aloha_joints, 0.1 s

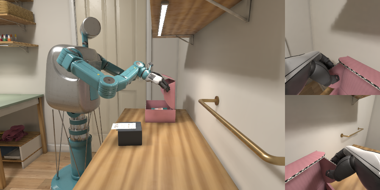R joints 67 25 -59 105 6 -100 130, 634 -142 218, 65 30 -70, 44 -90 2, 14, tips 15 33 124, 21 62 126, 4 61 125. L joints 64 21 -57 104 2 -102 129, 632 130 219, 66 -29 -70, -41 -91 -1, 14, tips 15 -33 124, 21 -62 126, 4 -61 125. Torso joints 261. Base. Camera 551 -1184 378, -6 98 -19, 100 6 0
[1.123, 0.365, -0.987, 1.811, 0.029, -1.777, 2.246, 0.14, 0.015, -0.033, 0.124, 0.021, -0.062, 0.126, 0.004, -0.061, 0.125, 1.164, 0.436, -1.037, 1.829, 0.102, -1.737, 2.277, 0.14, 0.015, 0.033, 0.124, 0.021, 0.062, 0.126, 0.004, 0.061, 0.125, 0.261, 0.000, 0.000, 0.000]

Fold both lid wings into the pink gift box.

[1.126, 0.348, -0.993, 1.803, 0.022, -1.784, 2.248, 0.13, 0.015, -0.033, 0.124, 0.021, -0.061, 0.125, 0.004, -0.061, 0.125, 1.167, 0.416, -1.042, 1.820, 0.095, -1.745, 2.279, 0.14, 0.015, 0.033, 0.125, 0.021, 0.060, 0.126, 0.004, 0.061, 0.125, 0.261, 0.000, 0.000, 0.000]
